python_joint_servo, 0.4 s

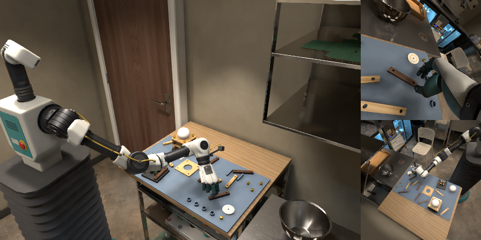R joints 25 42 53 2 -98 106, 334 -682 62, 0 0 -100, -66 -75 0, 25, tips 14 27 125, 24 67 125, 6 67 125, -10 41 66, -21 39 59. Torso joints 443. Base. Camera -541 -1078 983, 74 47 -48, 51 -86 -5
arm.servo_j([0.439, 0.737, 0.930, 0.031, -1.705, 1.855])
arm.gripper.move(0.025)
arm.move_thumb(0.014, 0.027, 0.125)
arm.move_index(0.024, 0.067, 0.125)
arm.move_middle(0.006, 0.067, 0.125)
arm.move_ring(-0.010, 0.041, 0.066)
arm.move_little(-0.021, 0.039, 0.059)
torso.move(0.443)
base.move(0.000, 0.000, 0.000)

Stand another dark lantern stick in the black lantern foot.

arm.servo_j([0.459, 0.698, 0.828, -0.006, -1.612, 1.873])
arm.move_thumb(0.015, 0.026, 0.125)
arm.move_ring(-0.010, 0.041, 0.065)
arm.move_little(-0.022, 0.039, 0.060)
